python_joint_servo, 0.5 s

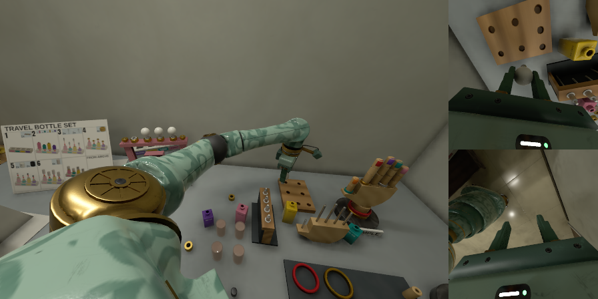R joints 61 89 -61 132 116 -102 44, 332 -378 143, -1 0 -100, 51 -86 -1, 54. L joints 73 42 -59 69 107 -117 -7, 587 352 108, 2 0 -100, -92 -39 -1, 34. Torso joints 310. Base. Head 58 34. Camera 125 75 564, 44 70 -56, 85 -53 0
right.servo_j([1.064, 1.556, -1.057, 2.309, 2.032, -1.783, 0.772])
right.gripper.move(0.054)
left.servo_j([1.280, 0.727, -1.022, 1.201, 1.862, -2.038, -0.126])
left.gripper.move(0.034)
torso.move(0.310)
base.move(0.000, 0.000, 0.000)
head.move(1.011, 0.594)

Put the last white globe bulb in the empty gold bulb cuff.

left.servo_j([1.290, 1.113, -1.060, 1.537, 2.094, -2.079, 0.515])
left.gripper.move(0.024)
head.move(1.008, 0.595)
